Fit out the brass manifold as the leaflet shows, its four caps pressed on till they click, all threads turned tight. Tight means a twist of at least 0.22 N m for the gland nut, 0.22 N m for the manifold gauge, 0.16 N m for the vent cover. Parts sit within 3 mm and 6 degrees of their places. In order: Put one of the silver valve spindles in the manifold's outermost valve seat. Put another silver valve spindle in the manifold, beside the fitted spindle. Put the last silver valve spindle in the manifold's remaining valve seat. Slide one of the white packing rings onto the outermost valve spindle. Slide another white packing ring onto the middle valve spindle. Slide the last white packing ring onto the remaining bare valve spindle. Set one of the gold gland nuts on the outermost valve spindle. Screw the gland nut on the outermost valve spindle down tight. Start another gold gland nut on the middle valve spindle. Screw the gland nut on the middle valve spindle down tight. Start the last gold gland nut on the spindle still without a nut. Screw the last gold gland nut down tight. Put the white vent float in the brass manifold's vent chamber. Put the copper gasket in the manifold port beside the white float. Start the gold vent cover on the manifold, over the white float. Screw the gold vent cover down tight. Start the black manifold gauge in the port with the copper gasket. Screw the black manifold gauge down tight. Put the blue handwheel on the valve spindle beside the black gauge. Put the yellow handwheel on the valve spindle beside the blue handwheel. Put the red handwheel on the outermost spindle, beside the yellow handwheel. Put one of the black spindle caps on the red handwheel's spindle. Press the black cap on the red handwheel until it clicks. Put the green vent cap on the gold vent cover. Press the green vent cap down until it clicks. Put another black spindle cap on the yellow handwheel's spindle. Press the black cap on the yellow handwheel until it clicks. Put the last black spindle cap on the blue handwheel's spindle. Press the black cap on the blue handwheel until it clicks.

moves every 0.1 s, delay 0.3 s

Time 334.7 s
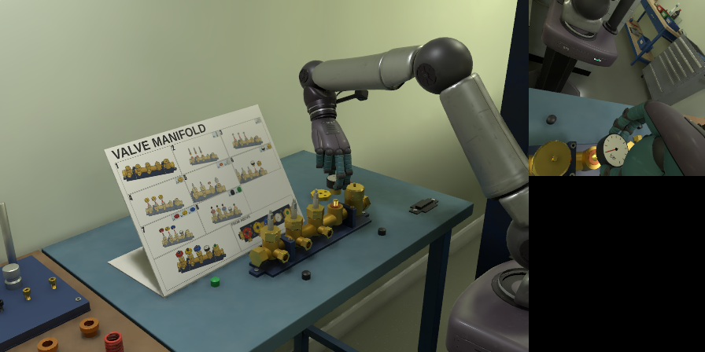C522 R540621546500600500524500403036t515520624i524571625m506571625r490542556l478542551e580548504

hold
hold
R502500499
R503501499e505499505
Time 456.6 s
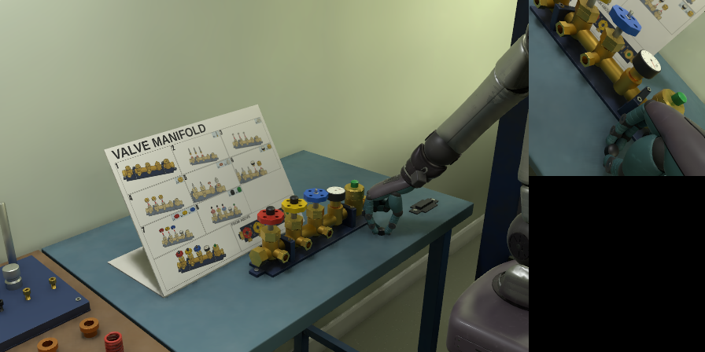C522 R567648542500600500410500543011t515532624i524558626m506558626r490540563l479539557e617530480

R485456489501502501500t501509498l500500498
R474452487501503500500r500501497l500500498
R463450487500503500500l500501498
R456452488500503500500
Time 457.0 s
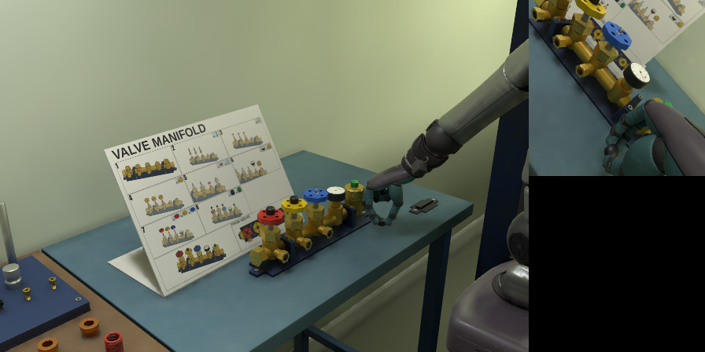C522 R566638541499600501411499545011t516531624i524557625m507557625r490540559l479539554e622530469

R450456490499503500500
R447460492r499502499l500501499
R448468493499502500500
R452476495499502501500
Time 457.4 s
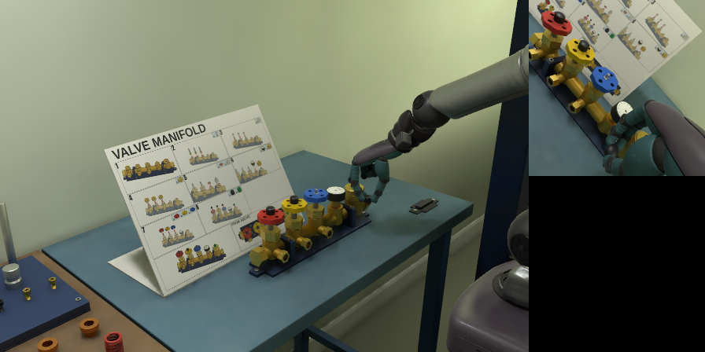C522 R553621537499600502412499547010t516531624i524557625m507557625r490541557l479540552e625530463

R460488496499502501500
R468497497
R479507498500501500500
R489513499
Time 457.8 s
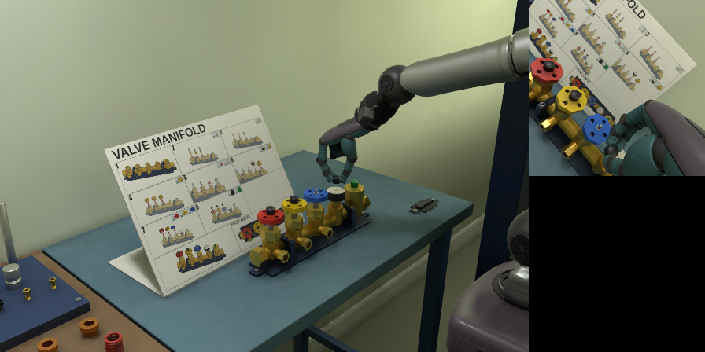C522 R535611534500600501413500549010t516531624i524557625m507557625r490542556l478541551e622530469

R497512499
hold
hold
hold
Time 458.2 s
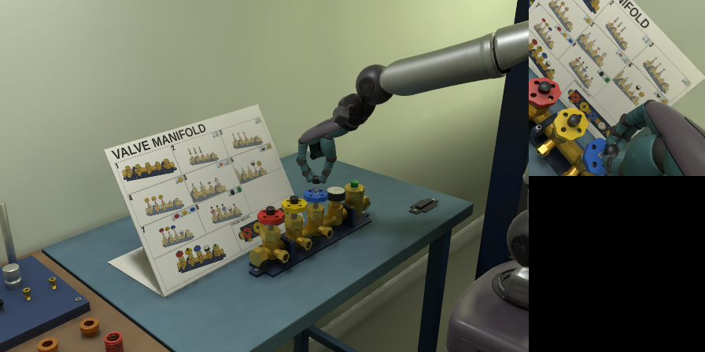C522 R527613534500600500414500550010t516531624i524557625m507557625r490542556l478541551e619530474

hold
hold
hold
R502499501
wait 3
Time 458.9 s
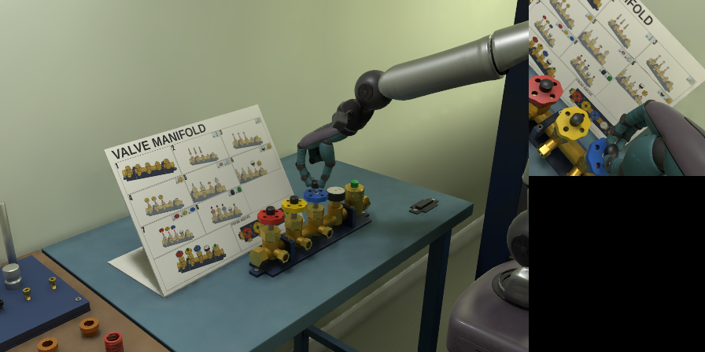C522 R527614534500600500414500550010t516531624i524557625m507557625r490542556l478541551e619530474

hold
R502500500
R503501500
R503503500
R502504500t500510497i500497499m499497499l500501500
R501506500
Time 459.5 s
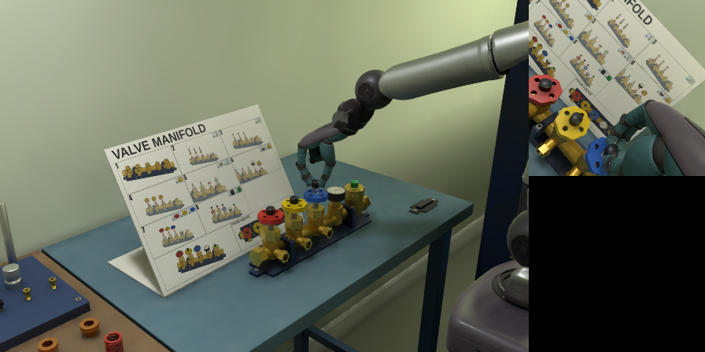C522 R528614534500600500414500550010t516531624i524557625m507557625r490542556l478541551e619530474

R501507500
R501507499
R501499500
Ri499495499m500494498
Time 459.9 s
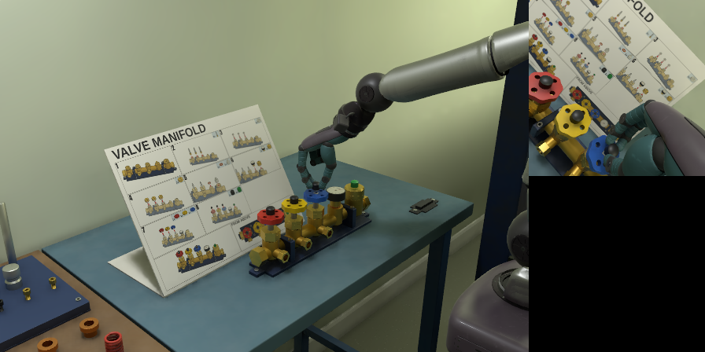C522 R528616534500600500414500551010t515533624i524557625m506558625r490543556l478542551e619530474

R501498500
hold
Rt501509497m500494497
hold
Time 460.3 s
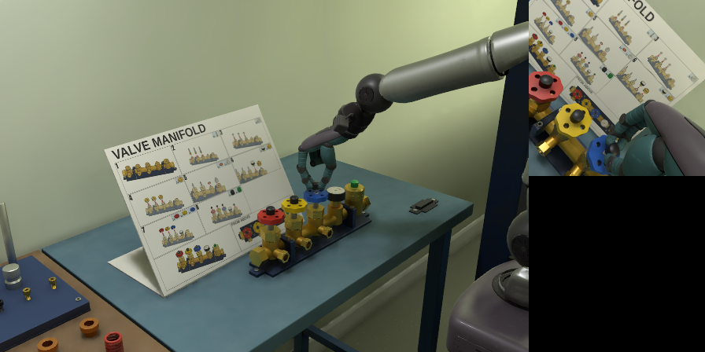C522 R528616534500600500414500550009t515533624i524557626m506558626r490543556l478542551e619530474

hold
R501499499
R501498499
hold
